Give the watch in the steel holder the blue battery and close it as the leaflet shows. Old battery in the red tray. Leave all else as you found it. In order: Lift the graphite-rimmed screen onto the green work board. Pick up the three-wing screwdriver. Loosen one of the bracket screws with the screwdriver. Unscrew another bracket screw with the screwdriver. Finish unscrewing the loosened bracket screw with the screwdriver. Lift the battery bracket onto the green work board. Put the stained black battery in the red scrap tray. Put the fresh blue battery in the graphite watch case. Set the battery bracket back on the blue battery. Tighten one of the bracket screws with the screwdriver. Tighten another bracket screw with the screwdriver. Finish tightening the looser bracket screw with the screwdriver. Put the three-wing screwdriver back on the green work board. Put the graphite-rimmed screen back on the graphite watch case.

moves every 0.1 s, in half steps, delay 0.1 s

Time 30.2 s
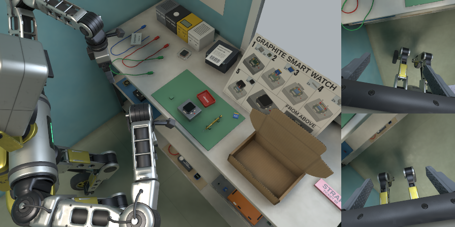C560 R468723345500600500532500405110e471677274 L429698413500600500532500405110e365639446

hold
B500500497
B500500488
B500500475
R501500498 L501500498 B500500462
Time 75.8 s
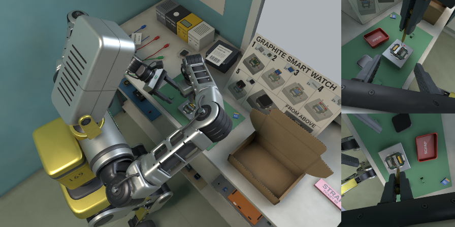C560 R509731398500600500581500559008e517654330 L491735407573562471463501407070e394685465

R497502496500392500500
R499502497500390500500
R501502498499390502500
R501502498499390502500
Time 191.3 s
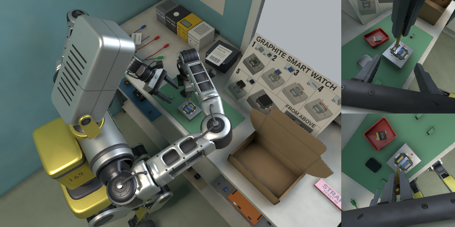C560 R505730404500600500526500404008e523674333 L491735407573561471463500407070e395684465

R498500504500392500500e497500505
R496500503498390499500
R497500501500390500500
R497500501500398500500
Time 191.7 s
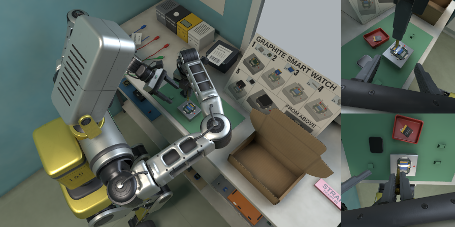C560 R505730404500600500588500452008e522675334 L491735407573561471463500407070e395684465

R500500500500436500500
hold
hold
R500500500500500500500
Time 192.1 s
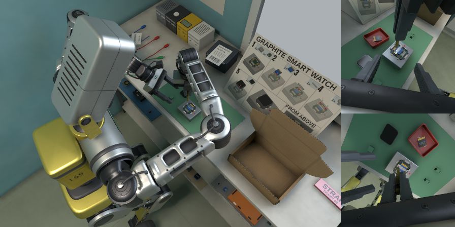C560 R505730404500600500600500499008e522676334 L491735407573561471463500407070e395684465

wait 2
R498502499
hold
R498506499
R498508499
hold
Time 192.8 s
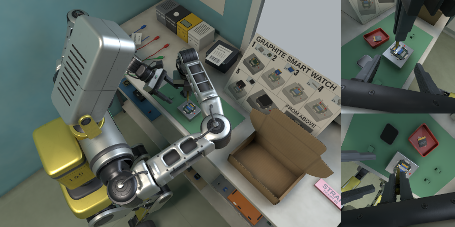C560 R504731404500600500600500499008e522677334 L491735407573561471463500407070e395684465

hold
hold
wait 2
R501504498500544500500
R503504499500588500500
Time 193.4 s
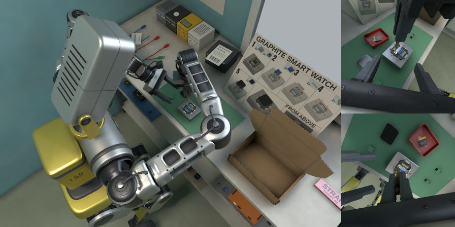C560 R504731404500600500600500496008e522677334 L491735407573561471463500407070e395684465

R503504499500608500500
R503504499499610502500
R503504499499610502500
R501504498500610500500
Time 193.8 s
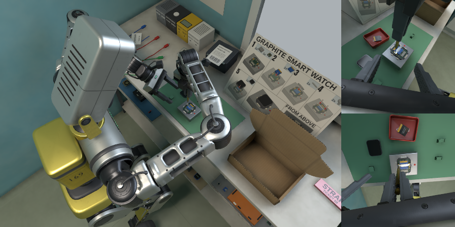C560 R505731404500600500568500427008e522676334 L491735407573561471463500407070e395684465

R502504496500610500500e500486496
R499504497500610500500
R499504497500610500500
R499504497500610500500
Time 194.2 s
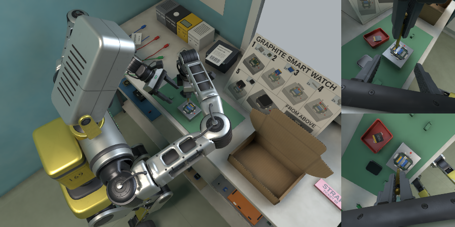C560 R505731403500600500494500400008e522673333 L491735407573561471463500407070e395684465

R500504496502610501500
R498504499500610500500
R498504499499610502500
R496504498500610500500
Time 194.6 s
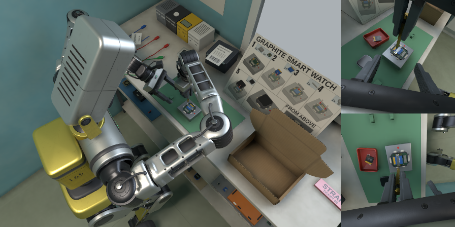C560 R505731403500600500424500435008e522671333 L491735407573561471463500407070e395684465

R499504497500610500500
R496504498500610500500
R496504498500610500500e495482502
R496504498500610500500
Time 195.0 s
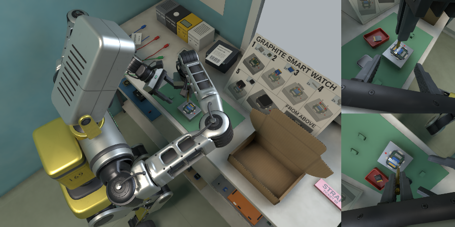C560 R504731403500600500400500509008e522669333 L491735407573561471463500407070e395684465

R498504499499610502500
R497504501499608502500
R496504503498608499500
R496504503498610499500
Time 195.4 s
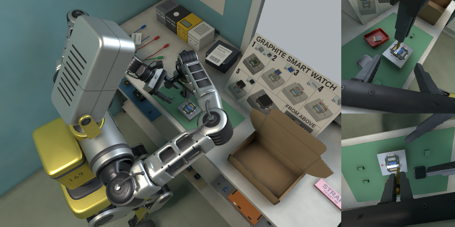C560 R504731403500600500437500578008e521666333 L491735407573561471463500407070e395684465

R497504501500610500500
R499504502500610500500
R501504503499610502500e488480505
R501504503499610502500
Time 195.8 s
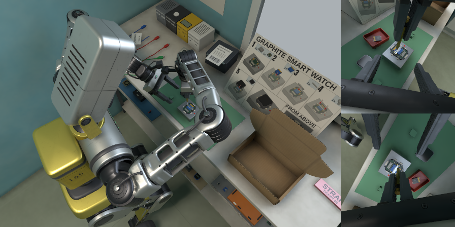C560 R504731403500600500513500599008e519663334 L491735407573561471463500407070e395684465

R501504503500610500500
R501502503498602499500
R500498500500564500500
R500494500500518500500
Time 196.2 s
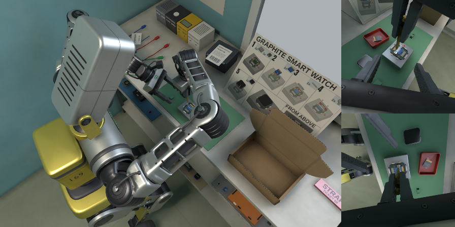C560 R504731404500600500577500564008e517658335 L491735407573561471463500407070e395684465

R501494498500462500500
R498496499500418500500
R499500497500400500500
R501500498500398500500
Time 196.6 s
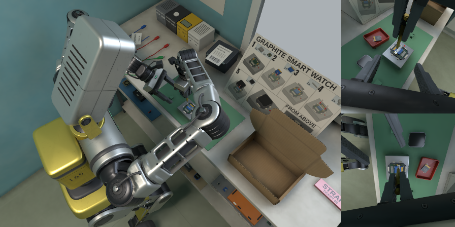C560 R504730403500600500549500587008e517659334 L491735407573561471463500407070e394684465

R501500498500398500500
R501500498500398500500
R501500498500396500500
R501500498500396500500
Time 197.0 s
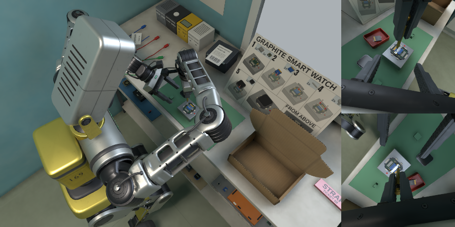C560 R504730403500600500476500597008e519663334 L491735407573561471463500407070e394684465

R502500496502396501500
R504500497502396501500
R503500499500396500500
R502500501500398500500
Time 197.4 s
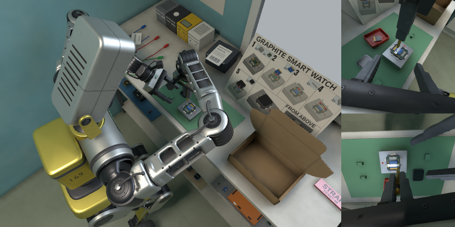C560 R504730402500600500415499553008e521667333 L491735407573561471463500407070e394684465

R502500501500398500500e502506501
R504500502500396500500
R502500501500396500500
R502502501500396500500
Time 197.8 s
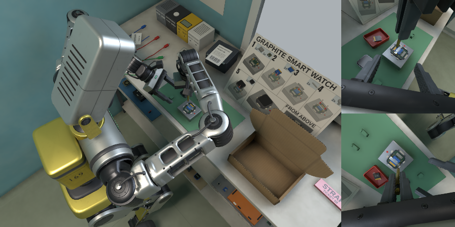C560 R505730403500600500402500480008e522669333 L491735407573561471463500407070e395684465

R502500501502396501500
R501500503500398500500
R501500503500398500500
R501500503500402500500
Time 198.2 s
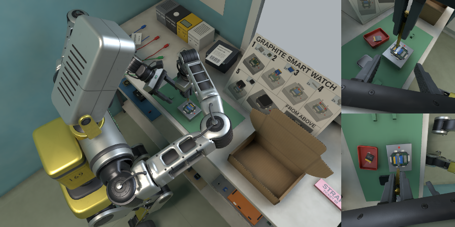C560 R505730403500600500443500418008e522672333 L491735407573561471463500407070e395684465

R500500500500438500500
R500500500500478500500
hold
R500500500500500500500
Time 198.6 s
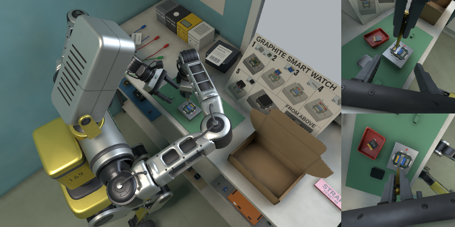C560 R505730403500600500477500403008e523673333 L491735407573561471463500407070e395684465

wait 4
R499502497
R499506497
R500508500
hold
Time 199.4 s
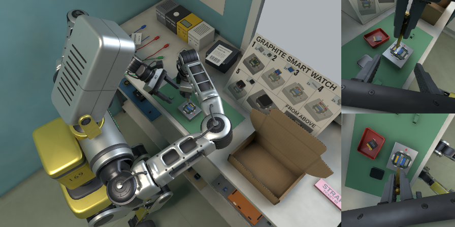C560 R505731403500600500477500403008e523673333 L491735407573561471463500407070e395684465

hold
hold
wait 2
R500504500500542500500
R498504499500584500500
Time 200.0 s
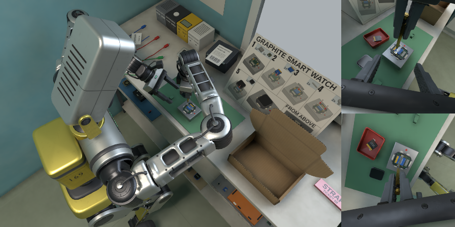C560 R505731403500600500477500403008e523674333 L491735407573561471463500407070e395684465

R498504499500600500500e498488499
R498504499500602500500
R499504497500604500500
R499504497500604500500
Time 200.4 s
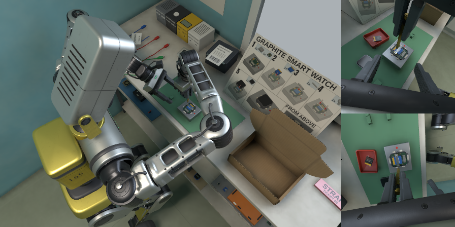C560 R505731403500600500422500438008e522671333 L491735407573561471463500407070e395684465

R498504499500604500500
R498504499500602500500
R500504500498602499500
R499504502498604499500e492480503
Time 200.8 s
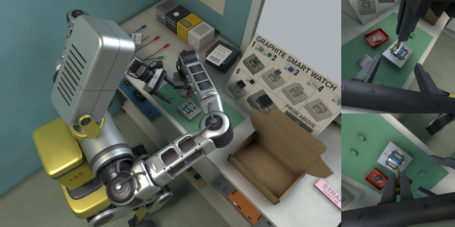C560 R504731403499600500400499508008e522670333 L491735407573561471463500407070e395684465

R499504502498604499500
R498504499501604498500
R500504500500604500500
R500504500500604500500
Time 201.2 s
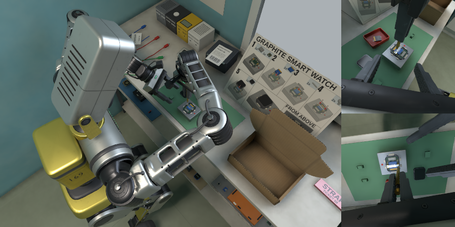C560 R504731403500600500433500575008e521666333 L491735407573561471463500407070e395684465

R499502502498604499500
R499502502498602499500
R500502500500602500500
R500502500500596500500
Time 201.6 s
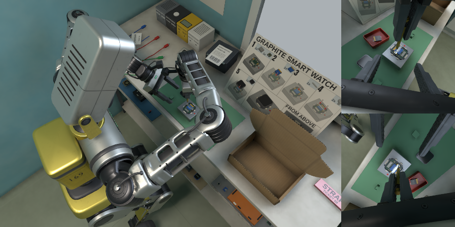C560 R504731403500600500503500600008e519663334 L491735407573561471463500407070e395684465

R500496500500560500500
R500492500497514501500
R498492499498460499500
R500498500500416500500
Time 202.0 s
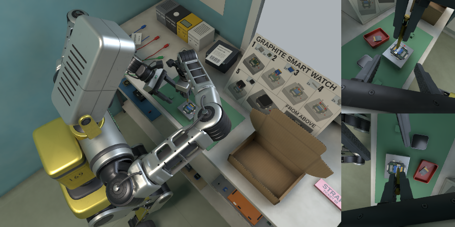C560 R504730403500600500545500589008e518661334 L491735407573561471463500407070e395684465

R501500498500396500500
R501500498500392500500
R501498498500392500500
R501500498500392500500
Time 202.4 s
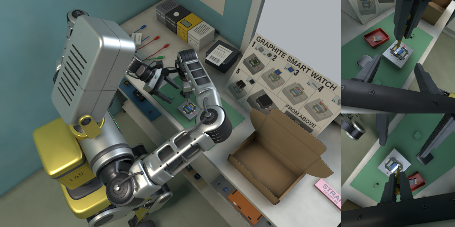C560 R504730403500600500478500597008e520664333 L491735407573561471463500407070e395684465

R504500497502392501500
R501502498500392500500
R503500499500394500500
R500500500500392500500e502508501
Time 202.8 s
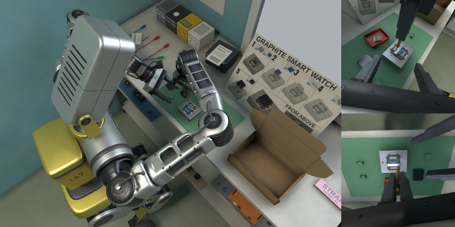C560 R504730402500600500415500552008e522668333 L491735407573561471463500407070e395684465

R502500501500392500500
R502500501500392500500
R502500501500392500500
R502500501500392500500
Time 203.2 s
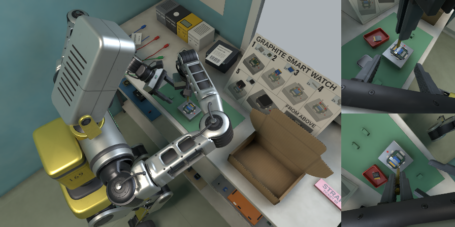C560 R505730402500600500403500476008e522670333 L491735407573561471463500407070e394684465

R502500501500392500500
R501500503500392500500
R501500503500392500500
R499500502500392500500
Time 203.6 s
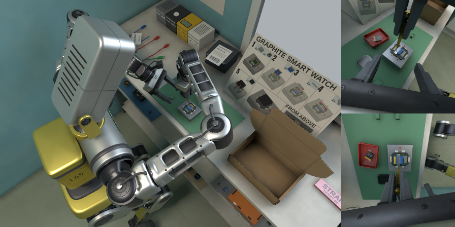C560 R505730403500600500450500414008e523673333 L491735407573561471463500407070e394684465

R500500500500392500500
R500500500500392500500
R499500502500392500500
R499500502500392500500e498498504
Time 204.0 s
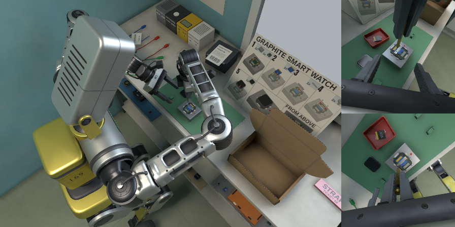C560 R505730403500600500527500404008e523675333 L491735407573561471463500407070e394684465

R498500504498392499500
R499498502500392500500
R497500501500392500500
R501500498500400500500
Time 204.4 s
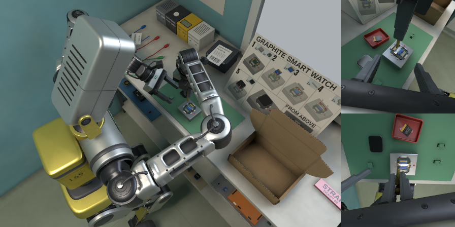C560 R505730404500600500588500452008e523676334 L491735407573561471463500407070e394684465

R508500488500436500500
R518500478500476500500
R523500473
R522500475
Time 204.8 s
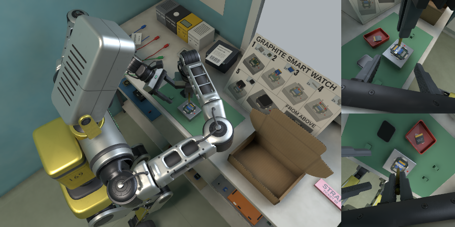C560 R506730401500600500600500498008e524677331 L491735407573561471463500407070e394684465

R515500483
hold
hold
hold
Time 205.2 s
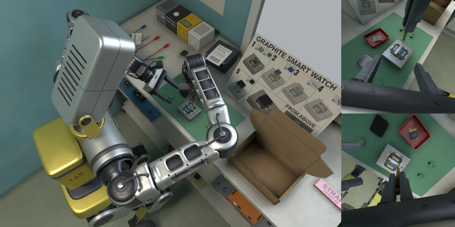C560 R510730398500600500600500498008e526677327 L491735407573561471463500407070e395684465

hold
R499500502
R499502502
R499506502
R500508500
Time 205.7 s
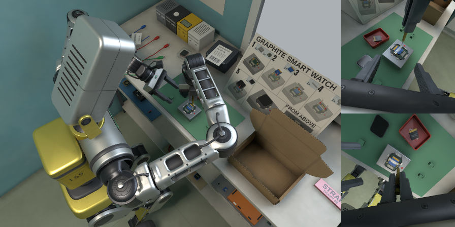C560 R509730398500600500600500498008e526677328 L491735407573561471463500407070e395684465

hold
R500504500
hold
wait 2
R500504500500544500500
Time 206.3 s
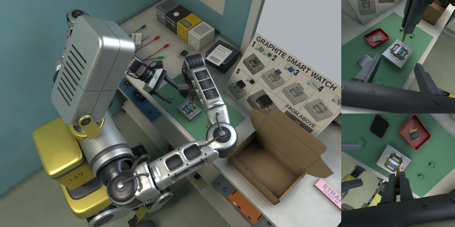C560 R509731398500600500600500498008e526677328 L491735407573561471463500407070e395684465

R502504501500588500500
R503504499500608500500
R501504498500610500500
R501504498500610500500
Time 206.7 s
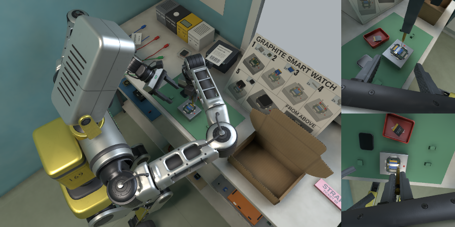C560 R510731398500600500581500441008e526677328 L491735407573561471463500407070e395684465

R501504498500610500500
R498504499500610500500e499488497
R498504499500610500500
R499504497502610501500
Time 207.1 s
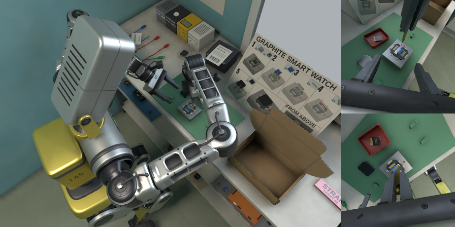C560 R510731398501600500514500401008e526675327 L491735407573561471463500407070e395684465

R499504497502610501500
R501504498499610502500
R498504499499610502500
R498504499500610500500
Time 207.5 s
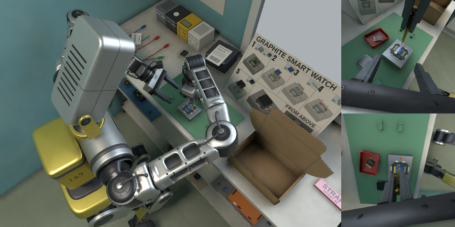C560 R510731397500600500439500421008e526673327 L491735407573561471463500407070e395684465

R499504497500610500500
R498504499500610500500e496482498
R498504499500610500500
R496504498500610500500
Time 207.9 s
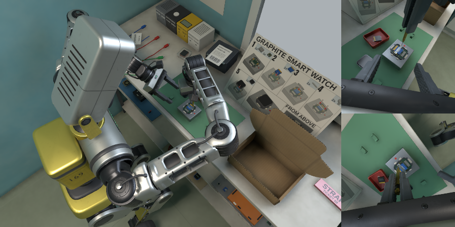C560 R510731397500600500401500489008e525671327 L491735407573561471463500407070e395684465

R496504498500610500500
R498504499499610502500
R498504499499610502500
R497504501499610502500
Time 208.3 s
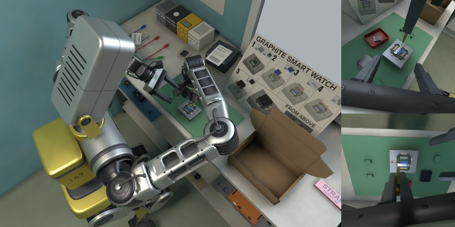C560 R509731397500600500423500564008e525668327 L491735407573561471463500407070e395684465

R496504503498608499500
R496504503498610499500
R497504501500610500500
R500504500502610501500
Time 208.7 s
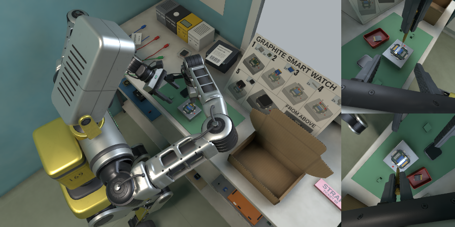C560 R509731397501600500493500600008e523665328 L491735407573561471463500407070e394684465

R500504500501610503500e492478503
R501504503499610502500
R499502502498602499500
R500498500500564500500
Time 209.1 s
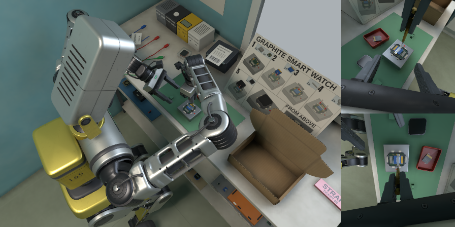C560 R509731398500600500566500575008e522661328 L491735407574561471463500407070e395684465

R500494500500518500500
R500494500500460500500
R498498499500416500500
R499500497500396500500
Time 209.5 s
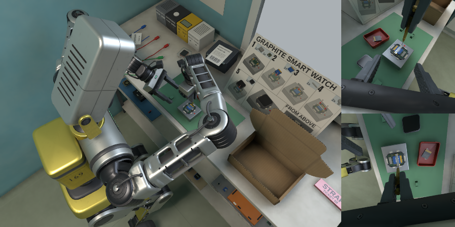C560 R509730398500600500565500576008e521660328 L491735407573561471463500407070e395684465

R501500498500392500500
R500500500500392500500
R501500498500392500500
R501500498500392500500
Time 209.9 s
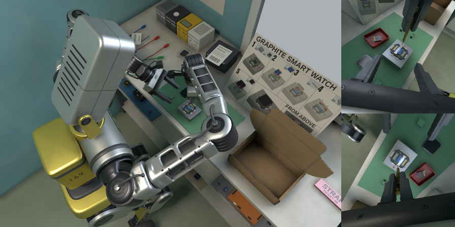C560 R509730397500600500491500600008e523664327 L491735407573561471463500407070e395684465

R500500500500392500500
R500500500500392500500
R501500498500392500500
R501500498500392500500
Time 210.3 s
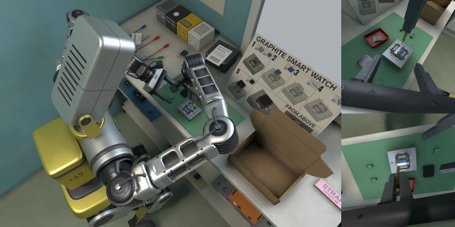C560 R509730397500600500422500563008e524668327 L491735407573561471463500407070e395684465

R500500500500392500500
R502500501500392500500
R502500501500392500500
R503500499500392500500
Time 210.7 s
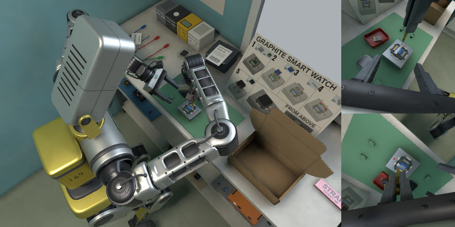C560 R509730397500600500401500488008e525671327 L491735407573561471463500407070e395684465

R500500500500390500500
R501500503499390502500e500504500
R502500501500392500500
R502500501500392500500
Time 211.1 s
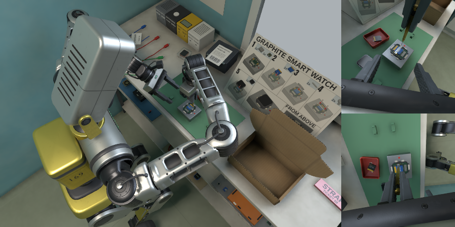C560 R510730397500600500440500420008e526673327 L491735407573561471463500407070e395684465

R500500500500392500500
R499500502500392500500
R499500502500392500500
R499500502500392500500
